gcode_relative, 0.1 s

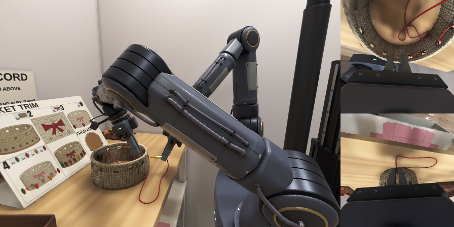R 364 -40 70, 40 11 -91, -27 96 0, 7. L 460 -12 97, -40 -13 -91, 31 -95 0, 19. Base. Camera 213 520 347, 22 -95 -20, -97 -23 1

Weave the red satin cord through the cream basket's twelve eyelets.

T1 G91 G1 X0.0 Y0.0 Z0.0 A0.0 B0.0 C0.0 S0.0
T2 G91 G1 X1.0 Y-0.7 Z-5.6 A0.0 B0.1 C-1.2 S18.8
